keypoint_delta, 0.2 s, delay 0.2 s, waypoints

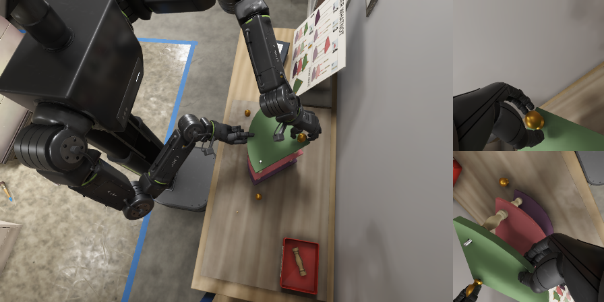R 22 706 304, 100 -3 8, 3 100 8, 7, tips 13 31 103, 20 50 105, 5 52 105, -9 36 47, -18 35 43. L 177 676 284, -1 100 -1, -100 -1 7, 34, tips 13 -17 105, 20 -63 105, 5 -64 105, -9 -35 52, -18 -33 47. Base. Camera 941, -8 94 34, 100 8 0

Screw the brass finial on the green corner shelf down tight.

R500502499500504502500489500t503516493i499492497m500492496r500499500l501499501 L499500497517500481487500523t499494500i500506500m500506500r500501504l501500504 B500499500
